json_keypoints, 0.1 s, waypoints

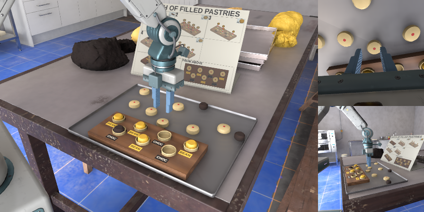R 556 3 63, -1 0 -100, 19 -98 0, 36. Base. Camera 107 -513 477, 55 65 -52, 76 -65 0
{"arm": {"points": [556.9, 3.2, 183.1, 550.6, 30.7, 63.1, 561.5, -24.4, 63.0]}, "base": [0.0, 0.0, 0.000]}

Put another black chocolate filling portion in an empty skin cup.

{"arm": {"points": [660.5, -14.5, 175.7, 654.6, 13.2, 55.8, 665.7, -41.8, 55.7]}, "base": [0.1, 0.0, 0.000]}
